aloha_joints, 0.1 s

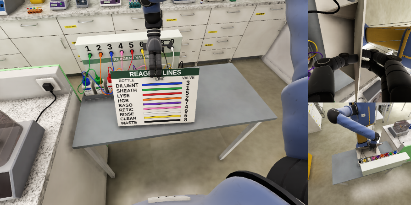R joints 118 28 -128 99 -73 54 -18, 656 -164 1047, -55 12 -83, -81 15 57, 0, tips 0 -13 159, 15 7 161, -15 7 160. Torso joints 696. Base. Camera 133 -24 1507, 62 -16 -77, -25 -97 0
[2.066, 0.488, -2.234, 1.725, -1.278, 0.945, -0.317, 0.00, 0.000, -0.013, 0.159, 0.015, 0.007, 0.161, -0.015, 0.007, 0.160, 0.696, 0.000, 0.000, 0.000]

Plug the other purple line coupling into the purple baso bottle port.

[2.070, 0.498, -2.234, 1.743, -1.258, 0.898, -0.300, 0.00, 0.000, -0.002, 0.152, 0.015, -0.003, 0.155, -0.015, -0.002, 0.154, 0.695, 0.000, 0.000, 0.000]
